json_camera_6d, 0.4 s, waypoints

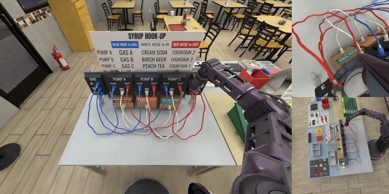R 317 -49 677, 57 17 80, -77 45 45, 10, tips 11 25 104, 20 46 105, 5 49 105, -9 36 47, -18 35 43. Base. Head -9 49. Camera 773, 0 -66 -75
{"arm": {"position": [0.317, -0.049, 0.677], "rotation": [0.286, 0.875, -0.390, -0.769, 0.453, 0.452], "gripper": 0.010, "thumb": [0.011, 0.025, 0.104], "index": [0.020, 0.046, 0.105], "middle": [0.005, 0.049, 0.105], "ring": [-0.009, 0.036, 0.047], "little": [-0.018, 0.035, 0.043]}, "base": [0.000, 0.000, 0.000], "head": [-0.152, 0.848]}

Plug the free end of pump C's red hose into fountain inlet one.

{"arm": {"position": [0.316, -0.053, 0.682], "rotation": [0.286, 0.888, -0.359, -0.769, 0.437, 0.466], "gripper": 0.000, "thumb": [0.012, 0.038, 0.100], "index": [0.018, 0.039, 0.103], "middle": [0.005, 0.043, 0.102], "ring": [-0.009, 0.036, 0.047], "little": [-0.018, 0.035, 0.043]}, "base": [0.000, 0.000, 0.000], "head": [-0.152, 0.847]}
